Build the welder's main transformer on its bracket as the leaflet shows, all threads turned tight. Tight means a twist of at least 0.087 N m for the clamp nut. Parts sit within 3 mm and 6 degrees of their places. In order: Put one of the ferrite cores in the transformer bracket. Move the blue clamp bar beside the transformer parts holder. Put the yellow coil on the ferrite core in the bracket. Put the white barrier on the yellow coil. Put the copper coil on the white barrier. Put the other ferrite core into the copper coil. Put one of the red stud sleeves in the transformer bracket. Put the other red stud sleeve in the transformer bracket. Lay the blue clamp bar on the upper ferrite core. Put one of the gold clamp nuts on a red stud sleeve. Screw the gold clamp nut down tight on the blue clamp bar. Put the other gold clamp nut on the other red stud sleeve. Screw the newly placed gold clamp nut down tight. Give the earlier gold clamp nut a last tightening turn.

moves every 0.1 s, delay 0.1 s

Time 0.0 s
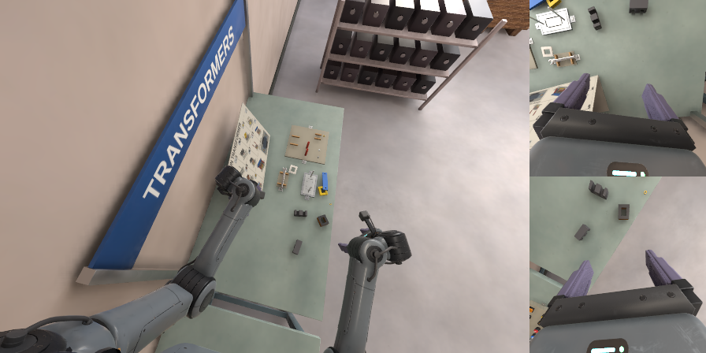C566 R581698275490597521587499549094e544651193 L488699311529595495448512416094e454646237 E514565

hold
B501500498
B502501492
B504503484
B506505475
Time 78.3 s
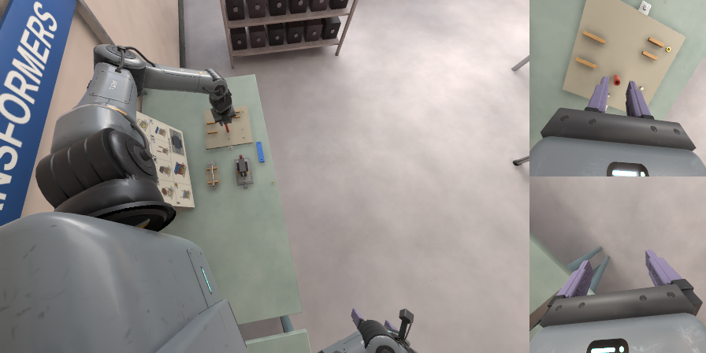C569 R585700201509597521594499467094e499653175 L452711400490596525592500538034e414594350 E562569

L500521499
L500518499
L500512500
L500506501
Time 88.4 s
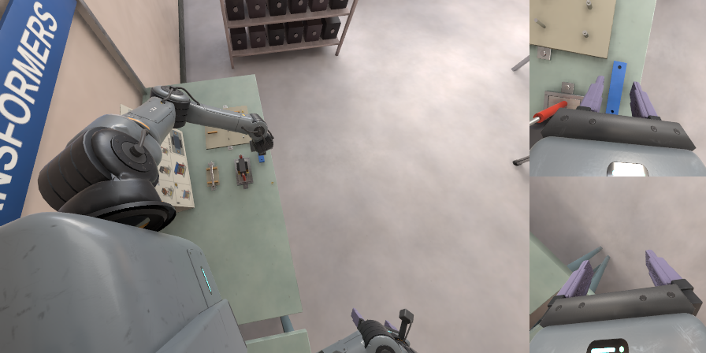C569 R585700201509597521594499467094e499653175 L493725374493590543599500517048e434617344 E562569

L500517499
L500515500
L501510500
L500505500
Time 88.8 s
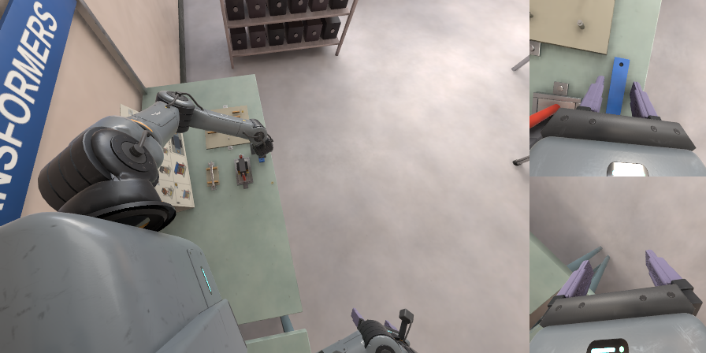C569 R585700201509597521594499467094e499653175 L493731374493590543599500517048e436620342 E562569

L500501500
hold
hold
L500500500500500500474
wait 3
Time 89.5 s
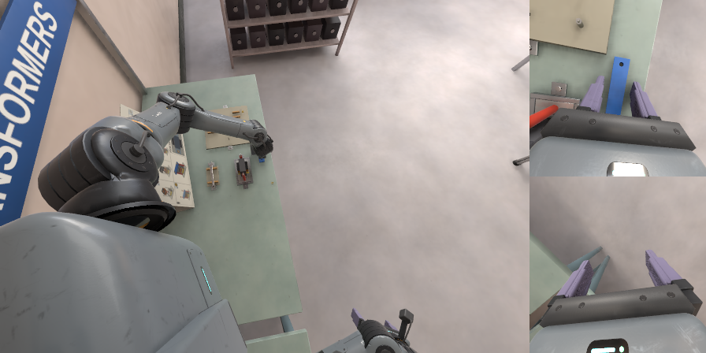C569 R585700201509597521594499467094e499653175 L493731374493590543599500517033e436620342 E562569

hold
hold
hold
L500500500500500500493
hold
L500500500500500500504
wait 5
L500495500
L499488499
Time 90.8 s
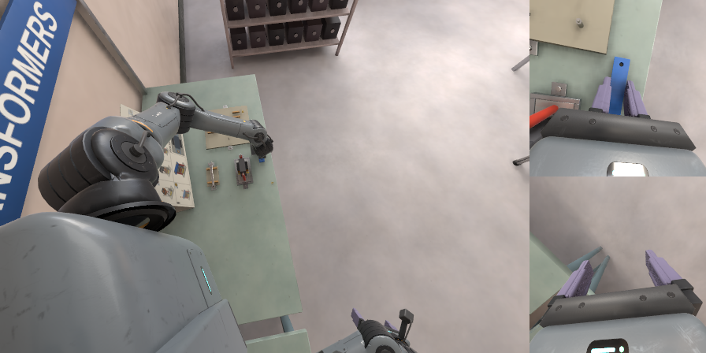C569 R585700201509597521594499467094e499653175 L493730374493590543599500517026e436619342 E562569

L497476497
L494467493
L488464486
L483465478
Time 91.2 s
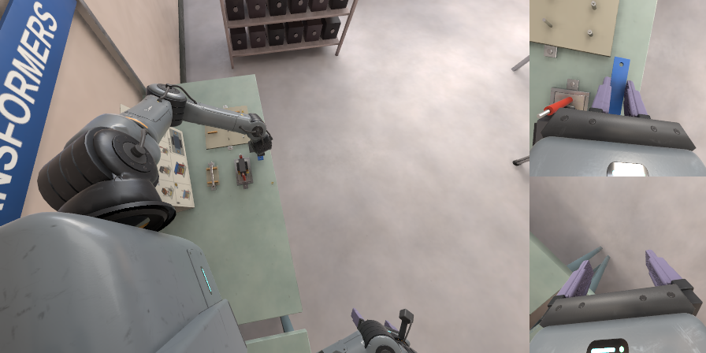C569 R585700201509597521594499467094e499653175 L491717370493590543599500517026e429613346 E562569

L478468472
L476473469
L474478468
L475482468
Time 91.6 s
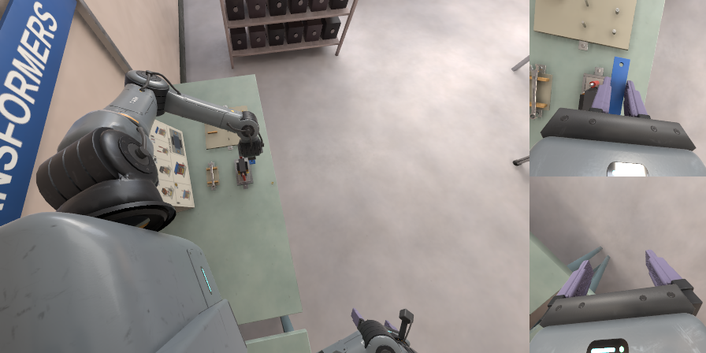C569 R585700201509597521594499467094e499653175 L480705357493590543599500517026e421606348 E562569

L479492473
L484502480
L491508489
L497510497
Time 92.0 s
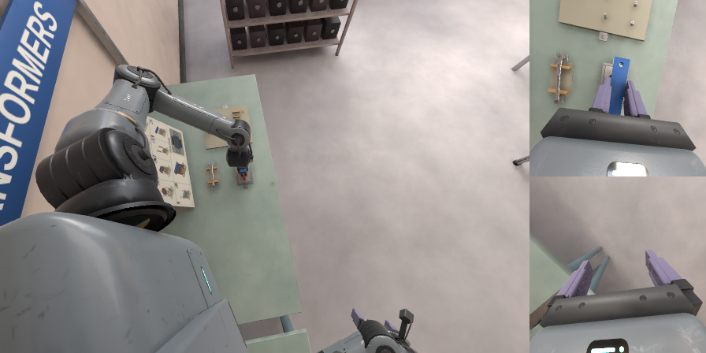C569 R585700201509597521594499467094e499653175 L473704348493590543599500517026e417604347 E562569

L500507500
L500503500
hold
hold
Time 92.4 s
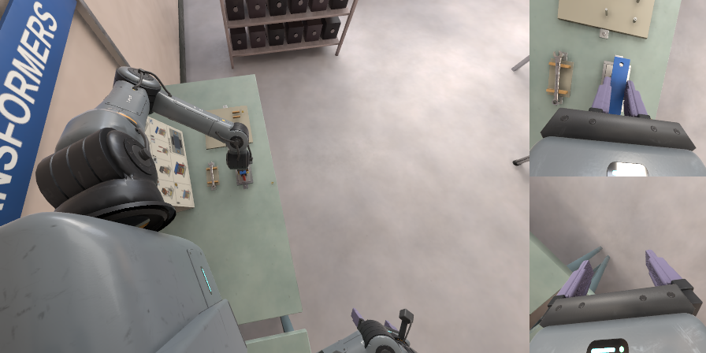C569 R585700201509597521594499467094e499653175 L473706348493590543599500517026e417605347 E562569

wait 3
L500500500
L500502499
L500504499
L500505499
L500505500
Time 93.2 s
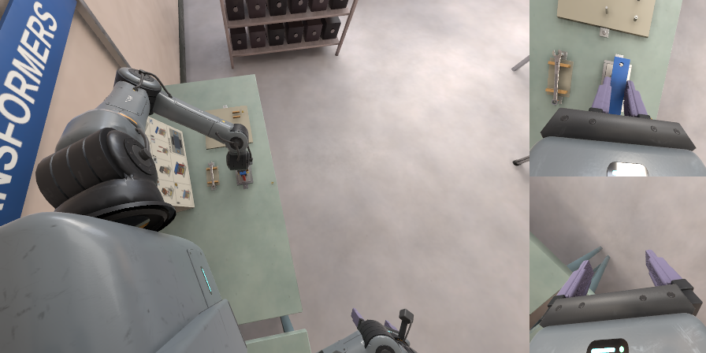C569 R585700201509597521594499467094e499653175 L473707348493590543599500517026e417605347 E562569

L500505500
L500505500
L500505500
L500505499
